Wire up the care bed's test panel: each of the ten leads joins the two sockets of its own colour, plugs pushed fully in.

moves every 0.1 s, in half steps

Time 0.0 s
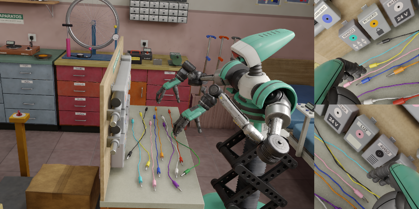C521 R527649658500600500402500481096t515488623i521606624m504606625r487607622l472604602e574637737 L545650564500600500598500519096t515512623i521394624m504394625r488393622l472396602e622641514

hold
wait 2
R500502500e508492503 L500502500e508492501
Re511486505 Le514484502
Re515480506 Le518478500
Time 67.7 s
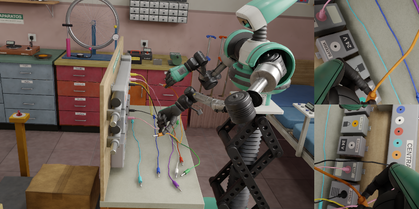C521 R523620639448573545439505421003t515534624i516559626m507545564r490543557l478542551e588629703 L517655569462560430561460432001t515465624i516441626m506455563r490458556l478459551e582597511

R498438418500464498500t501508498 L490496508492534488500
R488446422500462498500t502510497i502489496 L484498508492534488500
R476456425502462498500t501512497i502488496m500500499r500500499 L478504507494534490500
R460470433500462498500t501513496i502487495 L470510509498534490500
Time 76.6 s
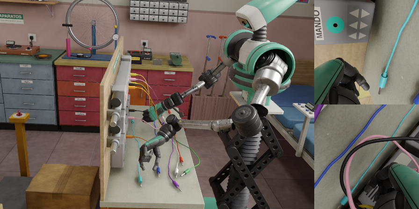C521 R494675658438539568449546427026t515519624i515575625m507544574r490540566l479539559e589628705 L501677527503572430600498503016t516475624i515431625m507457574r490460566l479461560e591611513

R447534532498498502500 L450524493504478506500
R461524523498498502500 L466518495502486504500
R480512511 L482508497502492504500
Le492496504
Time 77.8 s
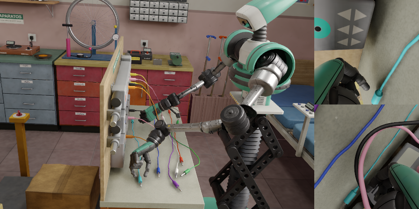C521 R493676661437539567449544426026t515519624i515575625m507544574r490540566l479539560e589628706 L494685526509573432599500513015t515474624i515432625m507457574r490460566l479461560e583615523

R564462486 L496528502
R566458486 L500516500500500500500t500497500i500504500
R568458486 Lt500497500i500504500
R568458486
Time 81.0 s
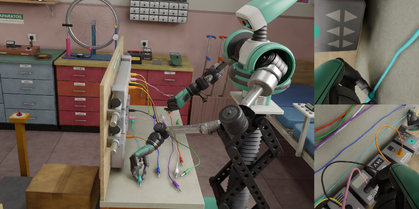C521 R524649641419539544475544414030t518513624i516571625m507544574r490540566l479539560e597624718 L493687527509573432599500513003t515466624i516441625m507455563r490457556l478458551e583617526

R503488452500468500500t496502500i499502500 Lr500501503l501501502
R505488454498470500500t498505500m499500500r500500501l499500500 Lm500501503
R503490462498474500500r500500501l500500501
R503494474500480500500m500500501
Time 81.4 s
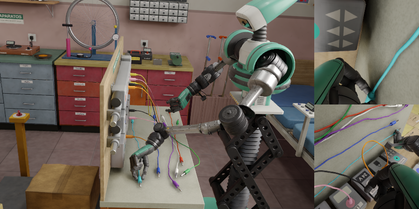C521 R524647632412539527492544411026t515518624i515574625m506544574r490540566l479539560e595623718 L493687527509573432599500514003t515466624i516440626m507456566r490458559l479459553e583616526

R502496486
R500498494500496500500
hold
R500500500
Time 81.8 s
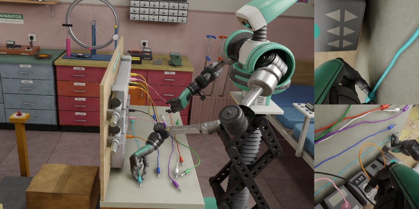C521 R524647631411539524495544410025t515519624i515574625m506544574r490540566l479539560e594622718 L493687527509573432599500514003t515466624i516440626m507456567r490458559l479459553e583616526

hold
hold
hold
hold
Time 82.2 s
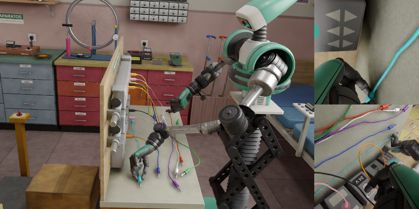C521 R524647631411539524495544410025t515519624i515574625m506544574r490540566l479539560e594622718 L493687527509573432599500514003t515466624i516440626m507456567r490458559l479459553e583616526

hold
hold
hold
hold
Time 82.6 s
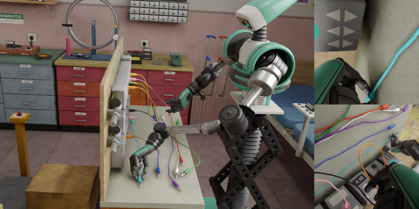C521 R524647631411539524495544410025t515519624i515574625m506544574r490540566l479539560e594622718 L493687527509573432599500514003t515466624i516440626m507456567r490458559l479459553e583616526

hold
hold
hold
hold
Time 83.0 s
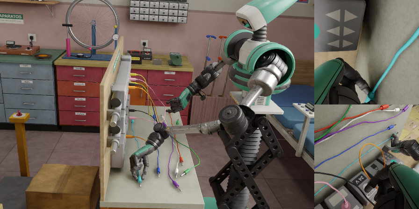C521 R524647631411539524495544410025t515519624i515574625m506544574r490540566l479539560e594622718 L493687527509573432599500514003t515466624i516440626m507456567r490458559l479459553e583616526

hold
hold
hold
hold
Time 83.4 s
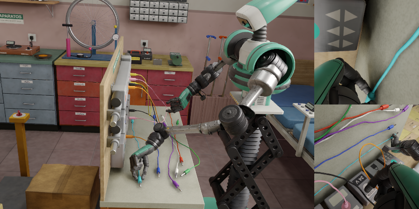C521 R524647631411539524495544410025t515519624i515574625m506544574r490540566l479539560e594622718 L493687527509573432599500514003t515466624i516440626m507456567r490458559l479459553e583616526

hold
hold
R479504519496498498500t500504500i500497500
R457510539492496498500t500510500i500491500
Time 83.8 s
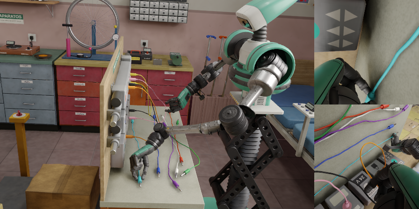C521 R522647633411540523496543410023t515521624i515573625m506544574r490540566l479539560e594621719 L493687526509573432599500514003t515466624i516440626m507456567r490458559l479459553e583616526

R437518546488496498500t500503500i500498500
R425524538488494498500t501507499i501494499m500500498r500500498l500501498
R415526524490494498500t500502500i500498500m499500500r499500500l500501500
R414526507490496498500t500503500l500500501
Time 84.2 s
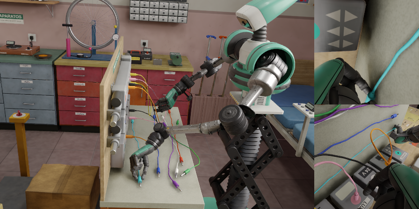C521 R506652639411543516500536407013t515528624i516567625m506544574r490540566l479540559e592616724 L493687527509573432599500514003t515466624i516440626m507456567r490458559l479459553e583616526

R416524490492496500500t499502501i499498501m500500501r500500501l500499501
R425524476492496500500t499500500i500501500
R443520462t500505499i500495499m500500499r500500499l500500499
R461518453496498500500t500501500i500498500m500500501r500501500
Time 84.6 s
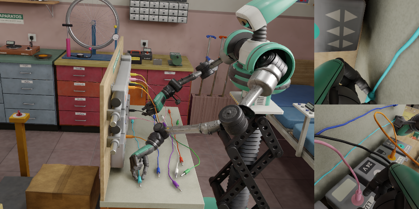C521 R492657634411544513502531405009t515530624i515565625m506543574r490540566l478539559e584617717 L493687527509573432599500514003t515466624i516440626m507456567r490458559l479459553e583616526

R478514447496498500500t500503499i500497499m500500499r500500499
R487512454t501506499i501494499m500500498r500500498l501500498
R493504472498498500500t500499500i500500501m500500501r500500501l501500501
Rt500497501m500500501r500500501
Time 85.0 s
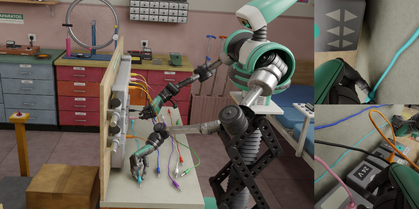C521 R489659626411545511503529404006t515533624i516563625m506543573r490540565l479539559e580620709 L493687526509573432599500513003t515466624i516440626m507456567r490458559l479459553e583616526

R500500500i499503501
R502500500
R500502500
R494510502
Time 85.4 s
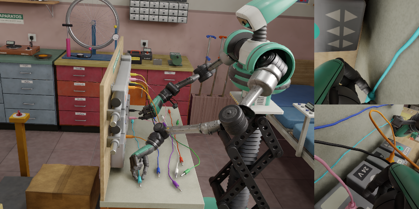C521 R489660626411545511503529404009t515530624i515564626m506543574r490540566l479539560e580620709 L493687527509573432599500514003t515466624i516440626m507456567r490458559l479459553e583616526

R486518506500500502500
R484522510
R486520508
R492512506
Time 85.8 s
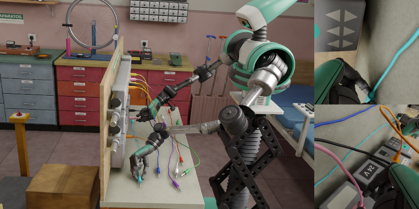C521 R485664628411544511503529404009t515530624i515564626m506543574r490540566l479539560e580620708 L493687527509573432599500514003t515466624i516440626m507456567r490458559l479459553e583616526

hold
hold
hold
R500500500t500506500i501494500
R498500498
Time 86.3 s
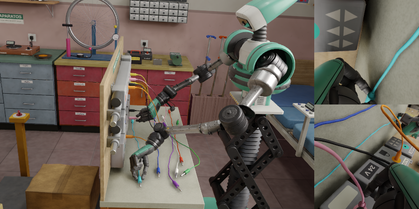C521 R485664628411544511503529404008t515531625i515563626m506543574r490540566l479539560e580620708 L493687527509573432599500514003t515466624i516440626m507456567r490458559l479459553e583616526

R498500498t500506500i501494500
R498500500t500503499i500496499
R494500500t501507498i501492498m500500498r500500498l500500498
R490500500t500509497i501491497m500500497r500500497l500500497
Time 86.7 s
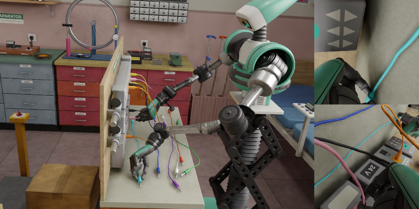C521 R485664628411544511503529404000t515537624i516556625m506543574r490540566l479539560e579620708 L493687527509573432599500514003t515466624i516440626m507456567r490458559l479459553e583616526

R484500500t500508498m500500497l501500497
R478498499m500500497r500500497l501501497
R474498499m500500497r500500497
R474500499500500502500m500500497l500500498
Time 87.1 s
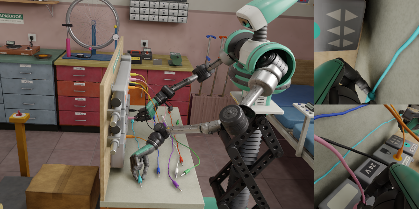C521 R482664628411544511503529404000t516537624i516555625m506544570r490540562l479540556e578619706 L494687527509573432599500514003t515466624i516440626m507456567r490458559l479459553e583616526

R476500501m500500497r500500497l500500498
R470500503
R466502503m500500497r500501497l500501498
R464502503t499507498i501496499
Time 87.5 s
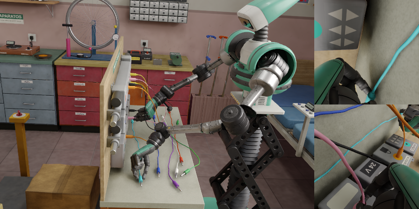C521 R482664628411544511503529404000t518537624i517554624m506544566r490540559l479540553e577619705 L494687527509573432599500513003t515466624i516440626m507456567r490458559l479459553e583616526

hold
R464504505t498507498m500501499r499502500
hold
hold
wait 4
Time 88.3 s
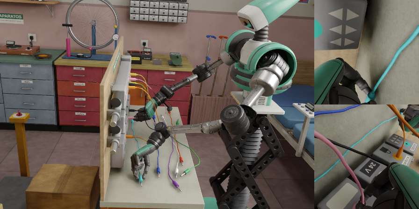C521 R482664627411544511503529404000t518536624i517553624m506545564r490543558l479541553e576619705 L494686527509573432599500514003t515466624i516440626m507456567r490458559l479459553e583616526

R478504507t497506498i499498499m500500502r500499501l500500501 L492502498t501493498i501507498
R490504508t497501499i499503500m500501503r500500502l501499502 L494498498m500499499
R496504506t497494500i498509501m500500505r501498504l501499505 L502486498t501492498r500500499
R504502504t498492501i499511501m500499508r500499503l500500504 L514476496l500500499
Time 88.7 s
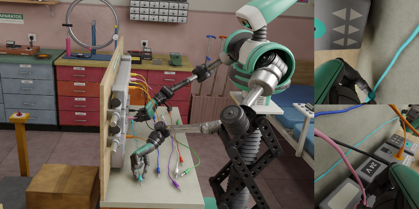C521 R482665628411544511503529404004t516533624i516559625m507545569r490541561l479540556e578620706 L494685526509573432599500513003t515466624i516440626m507455566r490458558l479459553e583616524

R506500502t498492501i499510501m500498505r500500502l500500503 L525472475500498500500i501508498m500500499r500499499
R510500500m500499504r500500502l500500502 L534476449500496500500
R508498500t500499500i500501500r500500502 L536484427500494500500
R506496500r500500502 L537490415500492500500l500499500
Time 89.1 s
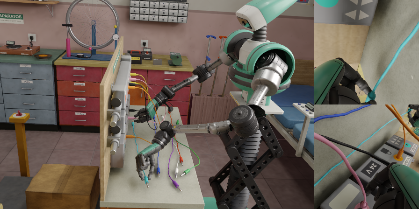C521 R483665628411543511503529404012t515528624i515566625m507543574r490541564l479540559e579620707 L501681515511573433599500516003t515466624i516440626m507456565r490458558l478459552e589613516

R506480502r500500502l500499501 L535494411500492500500e533470455
R510466506 L535492411500492500500
R519462527r500499501 L537492413500492498500
R533470547 L539492413500492498500
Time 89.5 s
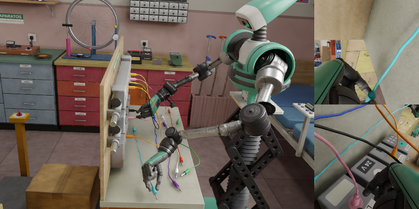C521 R486658632411543511503529404012t515528624i515566625m507543574r490540566l478539559e580618711 L509679497515573434598499522003t515466624i516440626m507456565r490457558l478458552e597607507

R546476555 L537490411500494500500
R559478550 L537492411500494500500
R569478532 L535492411500492500500
R578478516 L534494415500492500500
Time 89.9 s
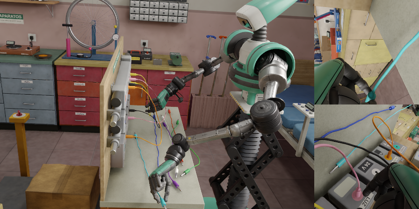C521 R499654640410543510503529404012t515528624i515566625m507543574r490540566l478539559e589614723 L516678478519573434596499527003t515466624i516440626m507456565r490457558l478458552e603601501

R580478502 L528494435498494500500
R580478496 L519496461500496500500
R578478492 L506498494
R574480490 L497500518
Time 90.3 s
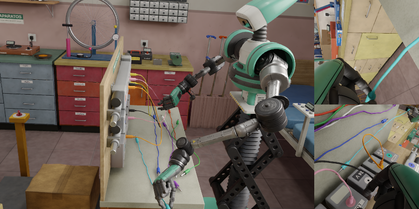C521 R516649639410543511503529404012t515528624i515566625m507543574r490540566l478539559e597613729 L519677472520573435596499529003t515466624i516440626m507456565r490457558l478458552e606598498

R562484490 L493502522
R544486493 L496500510
R524492497
hold
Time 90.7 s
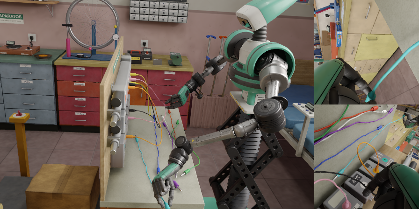C521 R524647638410543511503530405012t515528624i515566625m507543574r490540566l478539559e601613730 L519678474520573435596499529003t515466624i516440626m507456565r490457558l478458552e606599499

hold
hold
R500490496502508498500t500497500i500503500
R500480492504518496500
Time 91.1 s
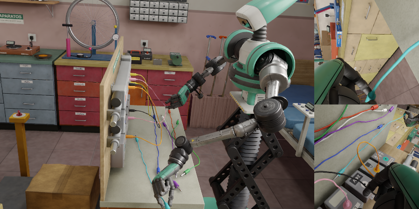C521 R524646638411544514500530405014t515527624i516567625m507544574r490540566l478539559e601614730 L519678474520573435596499529003t515466624i516440626m507456565r490457558l478458552e606599499

R498470488506526496500
R496464484508532496500
R499466478508536496500
R499472470504538494500
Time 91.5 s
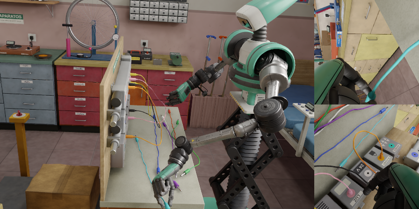C521 R524640635419545536479535409016t515525624i516569625m507544574r490540566l478539559e595623718 L519678474520573435596499529003t515466624i516440626m507456565r490457558l478458552e606599499

R499482462500538494500
R499490454498536494500
R502498446496536494500
R502502440494536494500
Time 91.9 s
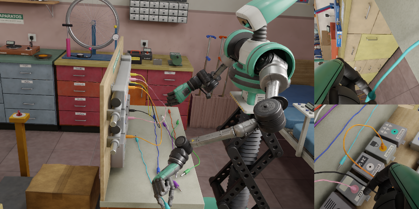C521 R524638626433550555457535417016t515525624i516569625m507544574r490540566l478539559e588632697 L519678474520573435596499529003t515466624i516440626m507456565r490457558l478458552e606599499

R498510434492534496500
R494520434488534498500
R488532434484532500500
R482542437480530503500 Lt499493498
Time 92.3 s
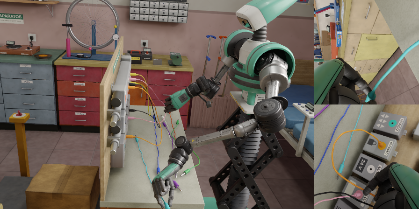C521 R523644612449557565438528426016t515525624i516569625m507544574r490540566l478539559e586635676 L519678474520573435596499529003t515466624i516440626m507456565r490457558l478458552e606599499

R472556441476526509500
R466566447474522513500
R459574455472518515500
R453578461472516515500e491494482
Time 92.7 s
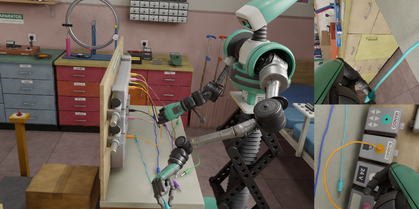C521 R516658602454564562425509435016t515525624i516569625m507544574r490540566l478539559e588635665 L519678474520573435596499529003t514466624i516440626m507456565r490457558l478458552e606599499

R445580472474518515500e464480491
R436576486478518511500e448468490
R430566508482518505500e448464492 Lt501493498
R427554526486518500500e448462492
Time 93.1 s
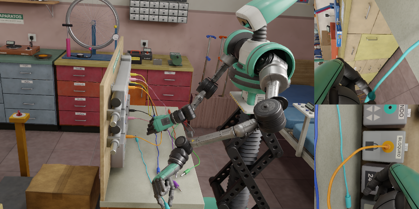C521 R503672600458569559416496445016t515525624i516569625m507544574r490540566l478539559e580629662 L519678474520573435596499529003t514466624i516440626m507456565r490457558l478458552e606599499

R427542540492518494500e450458495
R429532544494518490500e452458493
R441522540496514490500e462462493
R457516531498510494500e472470493
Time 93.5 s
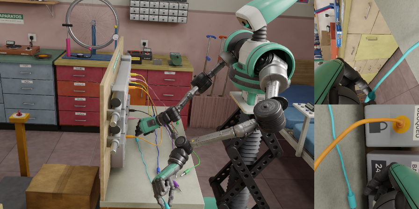C521 R490679608469573561410499456016t515525624i516569625m507544574r490540566l478539559e571621660 L519678474520573435596499529003t514466624i516440626m507456565r490457558l478458552e606599499

R478506515
R494502506
hold
hold
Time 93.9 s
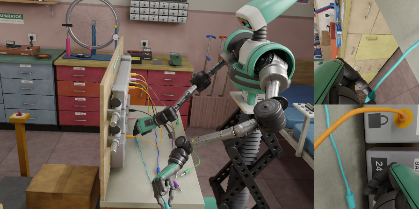C521 R488679609470573561410499457016t515525624i516569625m507544574r490540566l478539559e569619659 L519678474520573435596499529003t514466624i516440626m507456565r490457558l478458552e606599499

R492518502500502498500e497490480
R484536502500506498500t500503500i499498500e495480462
R486538500t500506500i500496500e495480460
R494530500i500495500e499488472
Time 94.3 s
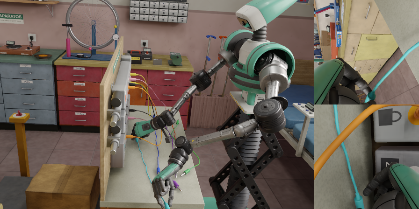C521 R486686609473573562409500459011t515529624i515566625m507544574r490540566l478539559e568616653 L519678474520573435596499529003t514466624i516440626m507456565r490457558l478458552e606599499

R498516500500500500500t500505500i500495500e500494486
Rt500504500i500495500e500498496
Rt500504500i500495500
Rt501505500i501494500
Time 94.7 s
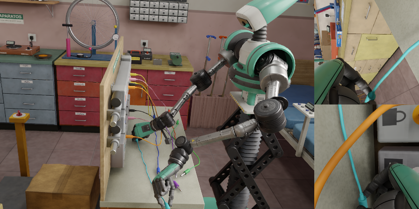C521 R486687609472573562409500459005t515533625i515562626m507544574r490540566l478539559e568615652 L519678474520573435596499529003t514466624i516440626m507456565r490457558l478458552e606599499

R500500502t500505500i501493500
Rt501502499i501496499
R502500502t501506498i502492497m500500499r500500499l501501499 Lt502492498i501507498
Rt501511496i502488495m500500497r500500497l501501497
